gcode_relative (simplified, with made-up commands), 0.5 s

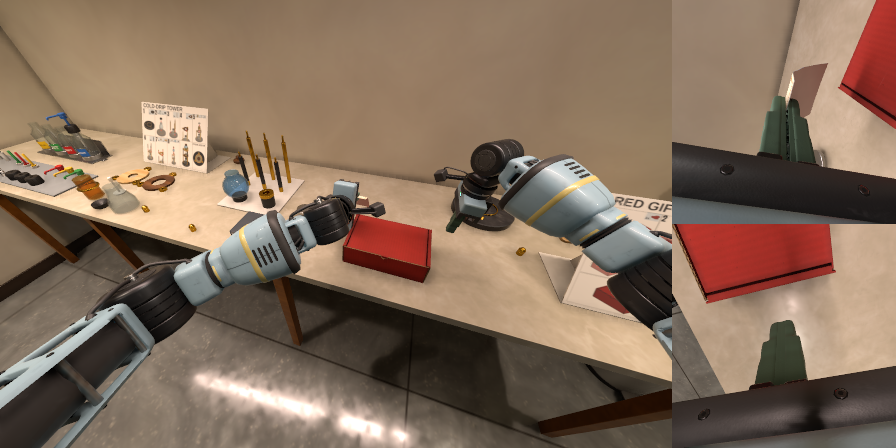R 620 -315 154, 6 8 -100, 94 -33 3, 0. L 671 -51 221, 88 -33 -34, -33 11 -94, 0. Base. Head 0 42. Camera 172 0 570, 74 0 -67, 0 -100 0

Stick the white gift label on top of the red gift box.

T2 G91 G1 X-8.6 Y-111.3 Z-9.2
